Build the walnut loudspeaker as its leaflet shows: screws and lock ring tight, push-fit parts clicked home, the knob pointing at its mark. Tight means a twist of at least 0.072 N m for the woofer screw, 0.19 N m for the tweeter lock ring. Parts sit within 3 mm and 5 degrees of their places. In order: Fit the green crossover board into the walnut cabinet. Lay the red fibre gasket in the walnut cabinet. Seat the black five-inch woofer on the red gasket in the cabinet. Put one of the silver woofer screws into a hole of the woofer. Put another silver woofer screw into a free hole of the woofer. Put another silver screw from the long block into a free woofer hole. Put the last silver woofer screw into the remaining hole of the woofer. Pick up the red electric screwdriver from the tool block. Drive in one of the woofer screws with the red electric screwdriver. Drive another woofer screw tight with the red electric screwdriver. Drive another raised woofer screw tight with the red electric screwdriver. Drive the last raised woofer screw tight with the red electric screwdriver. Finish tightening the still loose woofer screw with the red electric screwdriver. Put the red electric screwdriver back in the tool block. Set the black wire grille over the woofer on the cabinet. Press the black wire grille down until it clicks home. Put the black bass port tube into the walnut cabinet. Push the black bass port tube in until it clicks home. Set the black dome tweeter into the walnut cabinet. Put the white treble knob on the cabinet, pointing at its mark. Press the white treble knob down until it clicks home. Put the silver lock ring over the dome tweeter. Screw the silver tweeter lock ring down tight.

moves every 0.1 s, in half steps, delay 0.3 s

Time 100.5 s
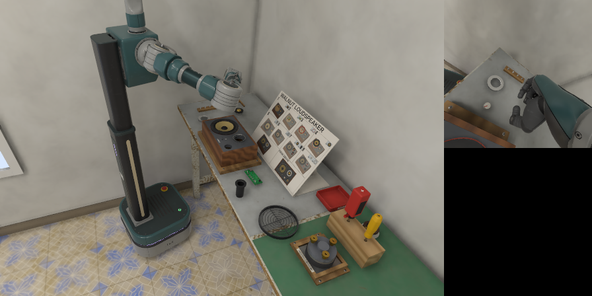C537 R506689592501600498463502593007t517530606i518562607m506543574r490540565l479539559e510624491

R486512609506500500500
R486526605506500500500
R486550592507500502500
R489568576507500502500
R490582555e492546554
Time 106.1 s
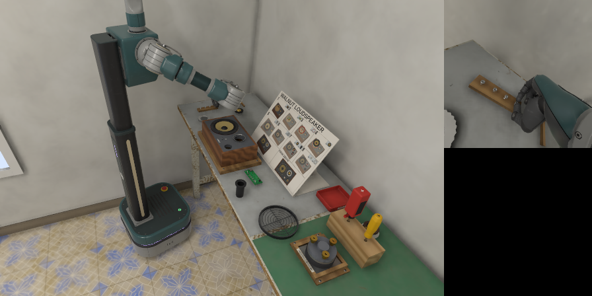C537 R499719637496600508461491592000t517535607i519554609m506543568r490540560l479539554e517648535

R500460494m500501499r499501499l500501499
R502446487
R505430477
R508416468e516452460
R512410455
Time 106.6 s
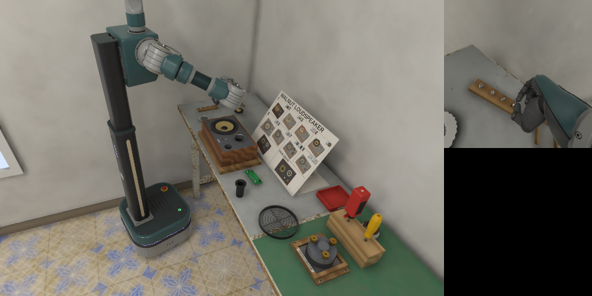C537 R499713636496600508461491592000t517535607i519554609m506544565r490541558l479541552e518646533

R516412443
R520430425
R524448413
R526470401
R529486396
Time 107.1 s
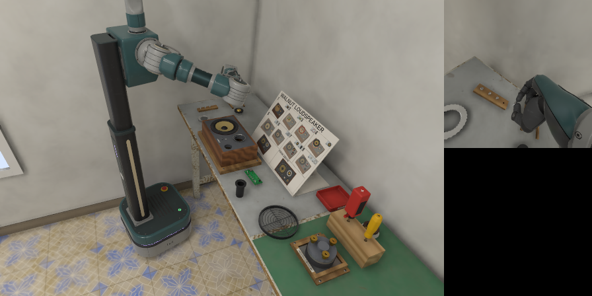C537 R502693627497600508461491592000t517535607i519554609m506544564r490542557l478541552e521635522

R531496396
R529500396e458464411
R529500396500502500500
R531500396
R530500394
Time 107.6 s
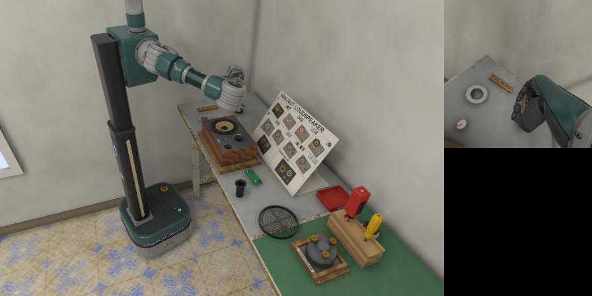C537 R509685602497600508461491592000t517535607i519554609m506544564r490542557l478541552e514627497

R531500396
R529500396
R529500396
R530500398
R528500401
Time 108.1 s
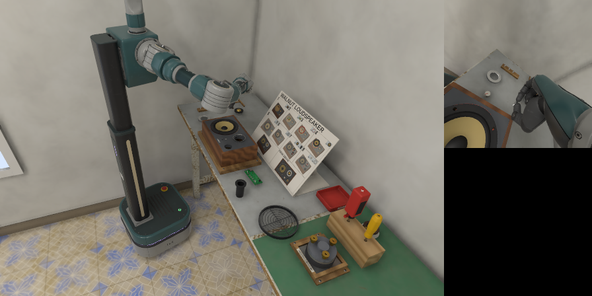C537 R517685575497600509462491592000t517535607i519554609m506544564r490542557l478541552e501618478

R524504413
R518512432
R509526461
R502536482
R499526496
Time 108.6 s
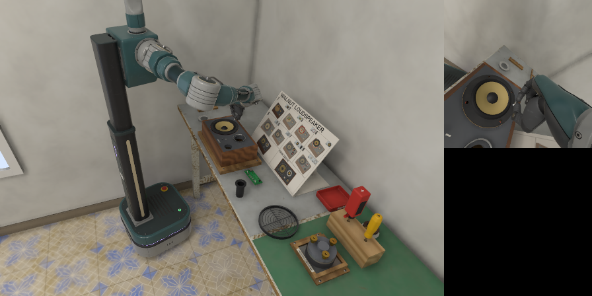C537 R525685550497600509462491592000t517535607i519554609m506544564r490542557l478541552e489609468

R498510501
hold
hold
hold
hold
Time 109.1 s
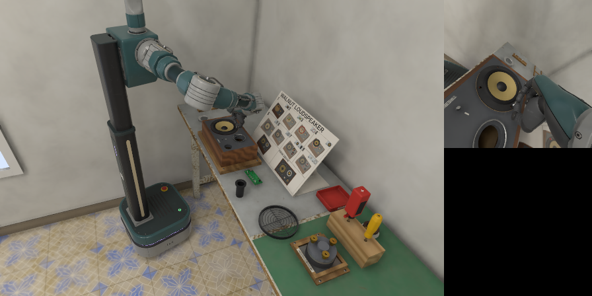C537 R527691544497600509462491592000t517535607i519554609m506544564r490542557l478541552e489610468

hold
R497504499
R499508496
hold
R497502499
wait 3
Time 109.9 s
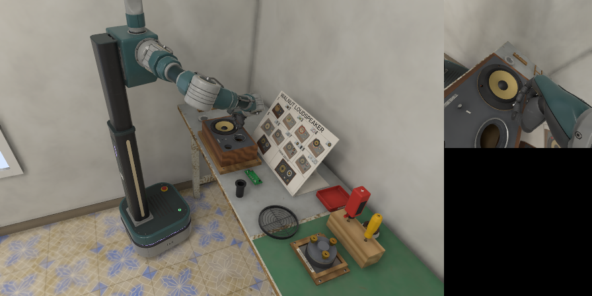C537 R527693544497600508462491592000t517535607i519554609m506544564r490542557l478541552e489610468

R496498501
R496500501
R496506501
R496512499
R496510501
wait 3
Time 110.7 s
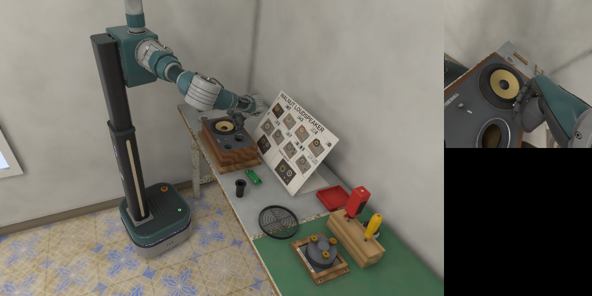C537 R526694543497600508462491592000t517535607i519554609m506544564r490542557l478541552e490610469

R498502501
R498504501
hold
hold
hold
hold
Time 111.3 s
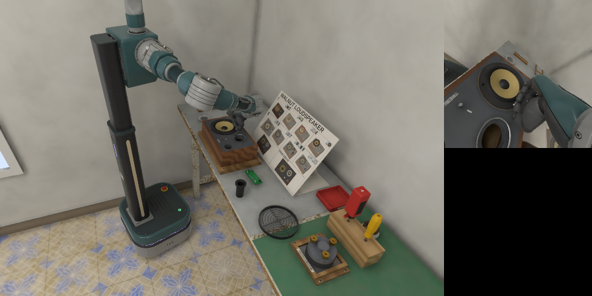C537 R527695544497600509462491592000t517535606i519554608m506544564r490542557l478541552e490610469

hold
R496502499
hold
R496500501t501504499i501495497r500501500
hold
R497500503
hold
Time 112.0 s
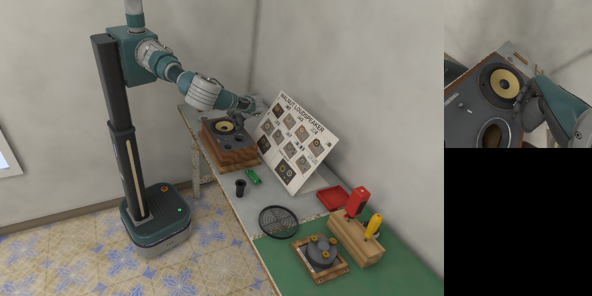C537 R526695544497600509462491592000t517535606i519554608m506544564r490542557l478541552e490610469

hold
hold
hold
R495500504
hold
hold
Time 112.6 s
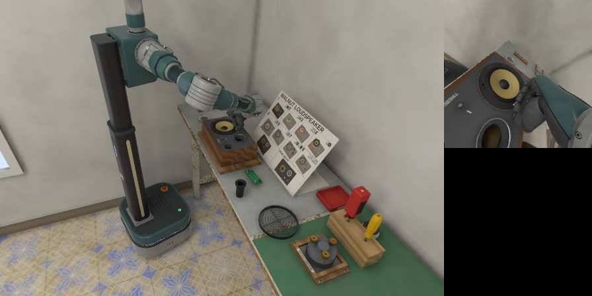C537 R526695544497600508462491592000t518535607i519554608m506544564r490542557l478541552e490610469

hold
hold
hold
R498500501
R499498498
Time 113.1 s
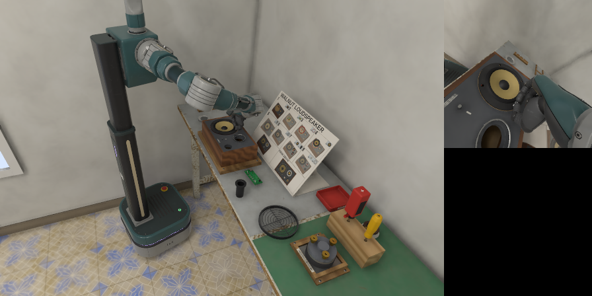C537 R526695544497600508462491592000t518535607i519554608m506544564r490542557l478541552e490610469

hold
R497496497
R497492499
R497490499
R498492501
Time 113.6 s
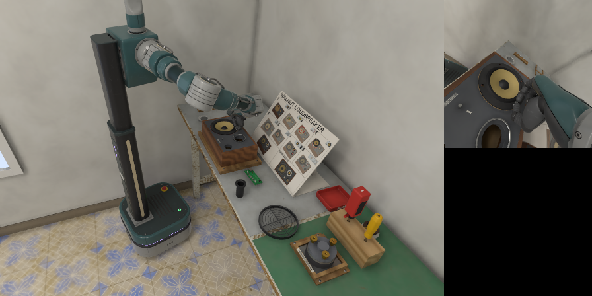C537 R526694544497600508462491592000t518535607i519553608m506544564r490542557l478541552e490610469

hold
Rt501506497
hold
hold
R496492501
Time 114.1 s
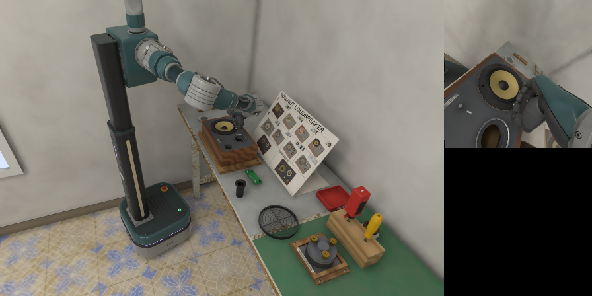C537 R526693544497600508462491592000t518535607i519553608m506544564r490542557l478541552e490610468

R496486501
hold
hold
hold
R498498501
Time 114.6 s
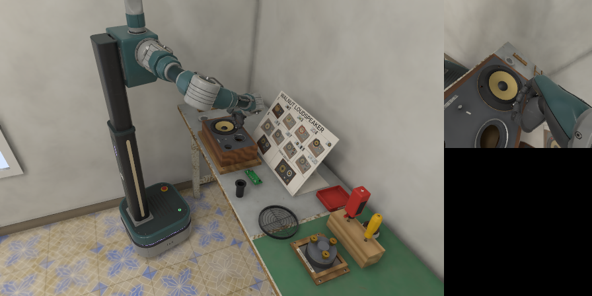C537 R526692544497600508462491592000t518535607i519553608m506544564r490542557l478541552e489609468

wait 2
R487490505498502501500
R476482511496502499500
R458484519494500500500
R445492524492498501500
R437498527491498503500
R438500528491500503500
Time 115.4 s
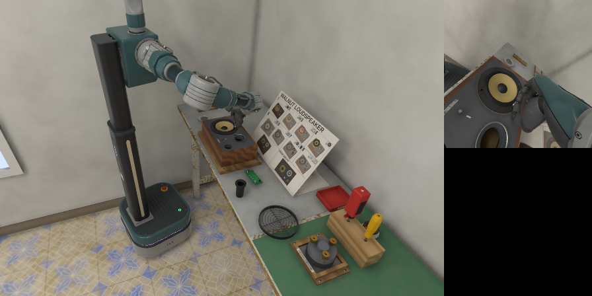C537 R524690544497600507463492593000t518535607i519553608m506544564r490542557l478541552e488608467

R438500528491500503500
R438500528491500503500
R440500528492500503500
R444502526492500501500
R456508520494498500500
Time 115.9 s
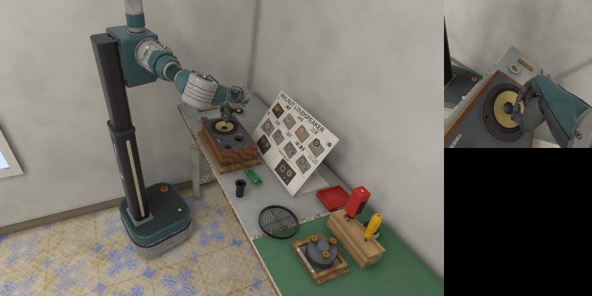C537 R510689551494600499462499593000t518535607i519553608m506544564r490542557l478541552e488608467

R471516513496498501500
R485514505
hold
hold
hold
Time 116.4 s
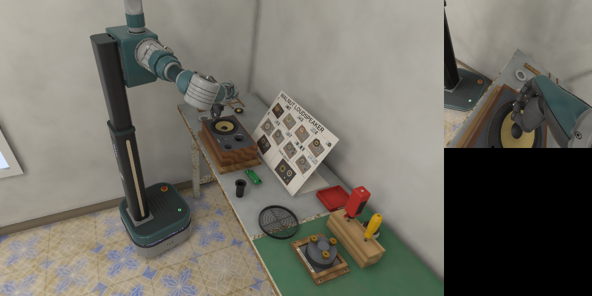C537 R499691556493600493462504592000t518535607i519553608m506544564r490542557l478541552e490609469

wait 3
R497504503
R495508504
R495512504t500506497i501497499
R496512501
R498508501
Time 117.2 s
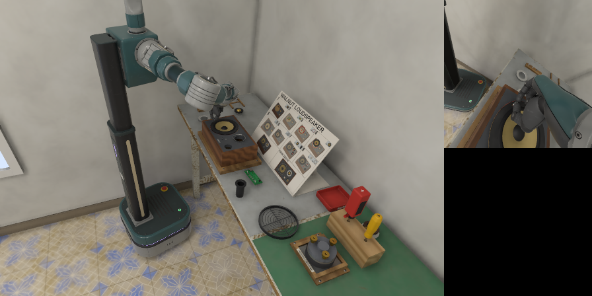C537 R498692556493599493462504592000t518535607i519553608m506544564r490542557l478541552e490610469

hold
hold
hold
hold
R497504499
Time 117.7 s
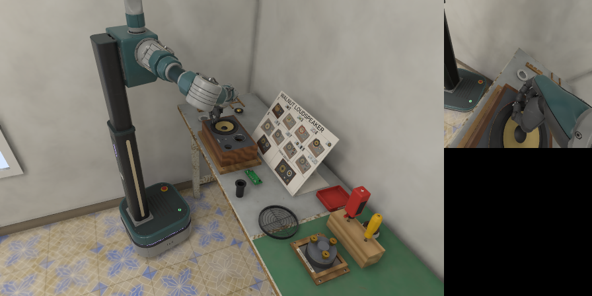C537 R498694556493599493462504592000t518536607i519554609m506544564r490542557l478541552e491611469

R497506499
hold
Ri500495498
hold
hold
R496504499
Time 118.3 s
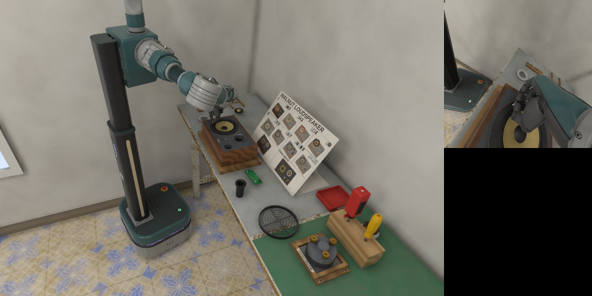C537 R498694556493600493462504592000t517536606i519555609m506544564r490542557l478541552e491611469

hold
hold
hold
R497500499
R497496499
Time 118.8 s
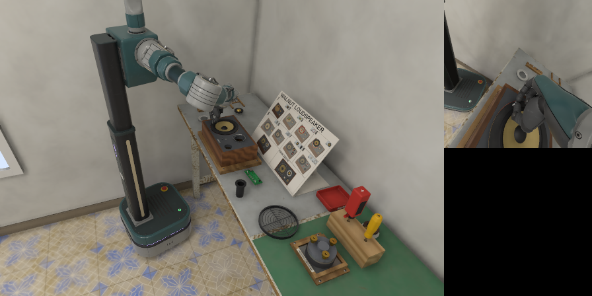C537 R498694557493600493462504592000t517536606i519555609m506544564r490542557l478541552e491611470

hold
hold
hold
hold
hold
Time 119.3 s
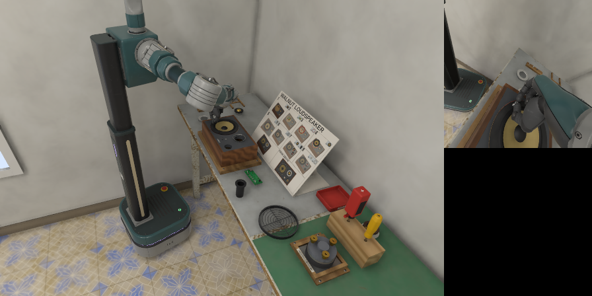C537 R498694556493599493462504592000t517536607i519554609m506544564r490542557l478541552e491611469

R496498501510500499500
R496498499518500498500
R496498499516502498500
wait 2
R498500501
R498500501i501495496
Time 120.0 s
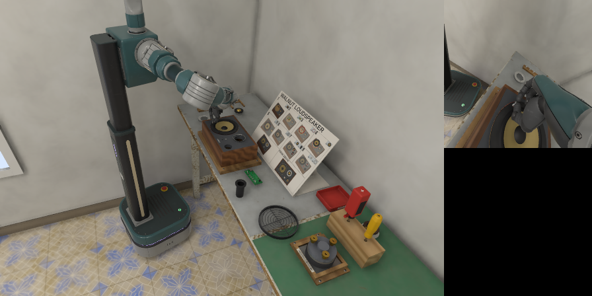C537 R498694556494600502462495593000t517536607i519554609m506544564r490542557l478541552e489608468

hold
hold
hold
hold
R498498501
